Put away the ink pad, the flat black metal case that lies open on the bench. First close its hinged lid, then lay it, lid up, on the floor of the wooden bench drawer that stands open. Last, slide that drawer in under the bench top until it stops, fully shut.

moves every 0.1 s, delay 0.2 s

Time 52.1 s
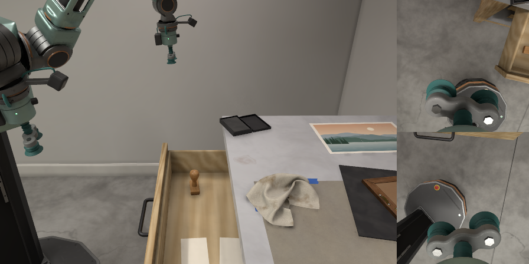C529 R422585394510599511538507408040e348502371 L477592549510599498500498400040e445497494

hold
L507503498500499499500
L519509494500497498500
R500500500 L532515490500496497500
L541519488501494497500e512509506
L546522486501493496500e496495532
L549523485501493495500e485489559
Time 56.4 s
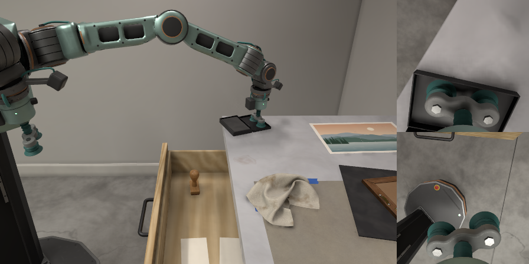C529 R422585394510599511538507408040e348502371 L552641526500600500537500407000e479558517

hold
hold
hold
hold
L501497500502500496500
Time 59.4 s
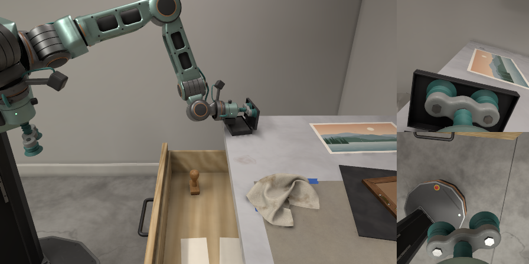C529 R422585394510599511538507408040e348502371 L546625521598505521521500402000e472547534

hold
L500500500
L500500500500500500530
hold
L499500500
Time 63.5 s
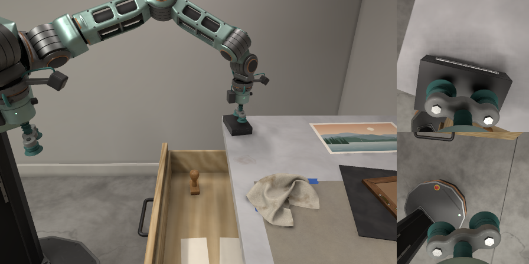C529 R422585394510599511538507408040e348502371 L535631518500600500521500402040e472541530

L499504500
L500505500
L500506500
L500506500
L499506500
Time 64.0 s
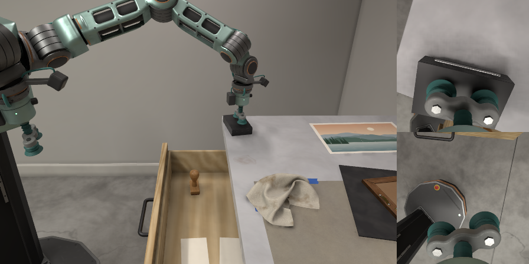C529 R422585394510599511538507408040e348502371 L535633518500600500522500402000e472541530

L499505500
L500500500
hold
hold
hold
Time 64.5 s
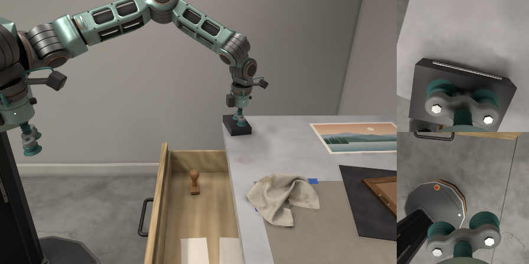C529 R422585394510599511538507408040e348502371 L535635518500600500522500402000e472543530

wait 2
L499498500501500496500
L498496500502500491500
L496494500503501486500
L495492499504501483500
L494492498504502481500
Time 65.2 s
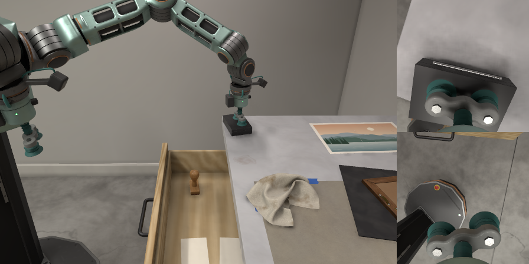C529 R422585394510599511538507408040e348502371 L535634518506600501522500402000e471541534

L494493497504503480500
L494494497504503481500
L493494497503504481500
L489491496502508482500e485481509
L484488495502511484500e485456490
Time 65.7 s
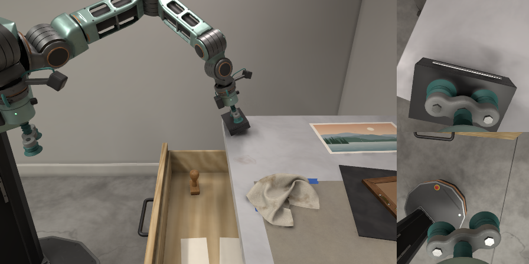C529 R422585394510599511538507408040e348502371 L532630517539592507518500402000e462540549

L481484497501514489500e484444477
L481482497500517494500e483447475
L484481495499520496500e483457477
L486483492499520497500e486467480
L486488485499520498500e491476480
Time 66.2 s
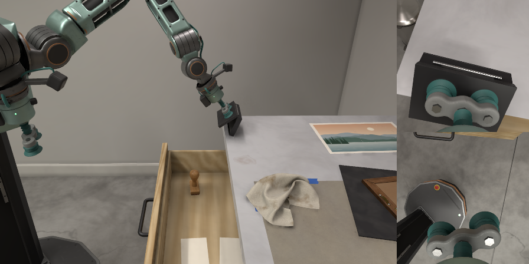C529 R422585394510599511538507408040e348502371 L524624515561579499497500400000e454521545

L486492477499521499500e497483477
L486496468499521499500e502488473
L487498464499520500500e507491469
L487500462500520500500e509494466
L487501461500521500500e509496464
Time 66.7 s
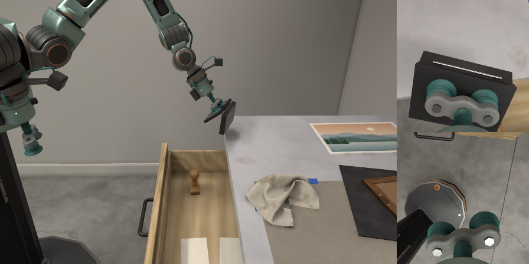C529 R422585394510599511538507408040e348502371 L516617505560577476462500407000e450508533

L486501461499521501500e508499467
L486500461499521501500e507501478
L486500461499521500500
L486500461499521500500
L486501462500520500500
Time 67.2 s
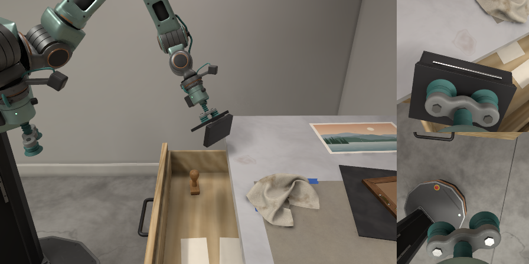C529 R422585394510599511538507408040e348502371 L509617485547577456432500427000e454506516

L486502462500520500500
L487508463500520501500
L488516466499520501500
L491532473499517500500
L495545482499513500500
